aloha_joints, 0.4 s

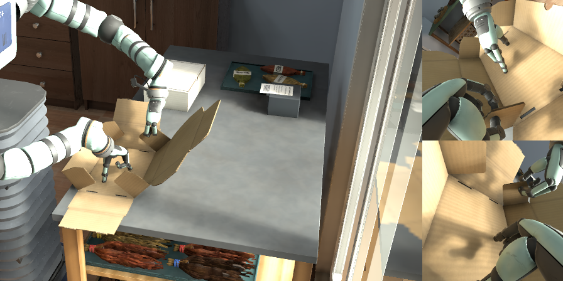R joints 38 29 -55 96 55 -62 22, 435 -14 11, 1 0 -100, 56 83 1, 57, tips 11 -9 103, 12 85 105, 5 37 62. L joints 53 42 -53 85 99 -76 -16, 498 131 67, -3 17 -98, -18 97 18, 0, tips 14 -30 90, 20 -42 91, 6 -37 54. Torso joints 254. Base. Camera 942 -1353 982, -15 84 -51, 98 20 4
[0.926, 0.733, -0.929, 1.478, 1.726, -1.319, -0.281, 0.00, 0.014, -0.030, 0.090, 0.020, -0.042, 0.091, 0.006, -0.037, 0.054, 0.671, 0.505, -0.951, 1.681, 0.964, -1.084, 0.389, 0.71, 0.011, -0.009, 0.103, 0.012, 0.085, 0.105, 0.005, 0.037, 0.062, 0.254, 0.000, 0.000, 0.000]

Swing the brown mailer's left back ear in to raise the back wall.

[0.858, 0.766, -0.945, 1.589, 1.664, -1.282, -0.232, 0.00, 0.017, -0.037, 0.087, 0.017, -0.036, 0.087, 0.006, -0.038, 0.052, 0.666, 0.498, -0.959, 1.655, 0.958, -1.067, 0.373, 0.66, 0.012, -0.006, 0.104, 0.013, 0.085, 0.105, 0.005, 0.037, 0.061, 0.253, 0.000, 0.000, 0.000]
